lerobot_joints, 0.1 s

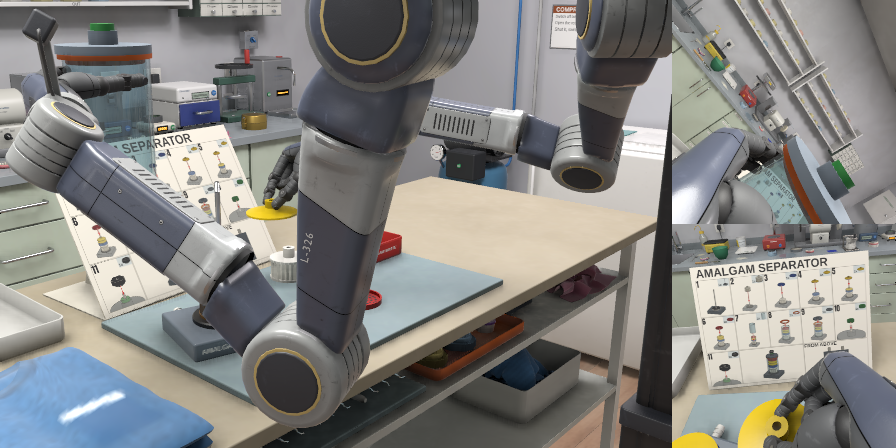R joints 52 48 -75 85 46 -45 55, 619 -155 207, 19 62 -76, 96 -29 0, 9, tips 15 28 124, 16 60 126, 7 45 65, -10 42 58, -22 41 52. L joints 16 18 6 103 73 -58 38, 560 174 426, 34 -93 12, -94 -34 0, 94, tips 14 7 124, 20 -101 125, 4 -102 126, -13 -102 122, -28 -103 103. Torso joints 735. Base. Camera -280 663 515, 65 -70 -28, -73 -68 0
{"right_j1.pos": 51.6, "right_j2.pos": 48.4, "right_j3.pos": -74.6, "right_j4.pos": 84.7, "right_j5.pos": 46.3, "right_j6.pos": -45.4, "right_j7.pos": 55.2, "right_grip.pos": 9, "right_thumb_x.pos": 14.8, "right_thumb_y.pos": 28.4, "right_thumb_z.pos": 124.0, "right_index_x.pos": 15.6, "right_index_y.pos": 59.6, "right_index_z.pos": 125.8, "right_middle_x.pos": 6.8, "right_middle_y.pos": 44.9, "right_middle_z.pos": 64.8, "right_ring_x.pos": -9.8, "right_ring_y.pos": 42.4, "right_ring_z.pos": 57.6, "right_little_x.pos": -21.7, "right_little_y.pos": 41.1, "right_little_z.pos": 52.3, "left_j1.pos": 16.2, "left_j2.pos": 18.5, "left_j3.pos": 6.0, "left_j4.pos": 103.1, "left_j5.pos": 73.4, "left_j6.pos": -58.2, "left_j7.pos": 37.8, "left_grip.pos": 98, "left_thumb_x.pos": 13.9, "left_thumb_y.pos": 7.2, "left_thumb_z.pos": 124.4, "left_index_x.pos": 20.2, "left_index_y.pos": -101.1, "left_index_z.pos": 125.5, "left_middle_x.pos": 3.7, "left_middle_y.pos": -102.2, "left_middle_z.pos": 125.7, "left_ring_x.pos": -12.8, "left_ring_y.pos": -102.0, "left_ring_z.pos": 121.7, "left_little_x.pos": -28.0, "left_little_y.pos": -103.2, "left_little_z.pos": 102.9, "t1.pos": 735.5, "forward.pos": 0.0, "left.pos": 0.0, "turn_left.pos": 0.0}

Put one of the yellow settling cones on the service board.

{"right_j1.pos": 53.8, "right_j2.pos": 46.4, "right_j3.pos": -77.5, "right_j4.pos": 76.7, "right_j5.pos": 55.0, "right_j6.pos": -37.9, "right_j7.pos": 42.1, "right_grip.pos": 0, "right_thumb_x.pos": 16.8, "right_thumb_y.pos": 41.4, "right_thumb_z.pos": 121.0, "right_index_x.pos": 17.6, "right_index_y.pos": 46.6, "right_index_z.pos": 121.8, "right_middle_x.pos": 6.7, "right_middle_y.pos": 44.9, "right_middle_z.pos": 63.3, "right_ring_x.pos": -9.8, "right_ring_y.pos": 43.4, "right_ring_z.pos": 55.6, "right_little_x.pos": -21.6, "right_little_y.pos": 41.9, "right_little_z.pos": 51.5, "left_j1.pos": 16.1, "left_j2.pos": 18.5, "left_j3.pos": 6.0, "left_j4.pos": 103.2, "left_j5.pos": 73.3, "left_j6.pos": -58.1, "left_j7.pos": 38.0, "left_grip.pos": 83, "left_thumb_x.pos": 16.1, "left_thumb_y.pos": -29.8, "left_thumb_z.pos": 126.5, "left_index_x.pos": 20.3, "left_index_y.pos": -82.1, "left_index_z.pos": 128.4, "left_middle_x.pos": 4.7, "left_middle_y.pos": -90.0, "left_middle_z.pos": 126.2, "left_ring_x.pos": -12.9, "left_ring_y.pos": -96.4, "left_ring_z.pos": 122.7, "left_little_x.pos": -27.6, "left_little_y.pos": -103.8, "left_little_z.pos": 102.7, "t1.pos": 734.7, "forward.pos": 0.0, "left.pos": 0.0, "turn_left.pos": 0.0}
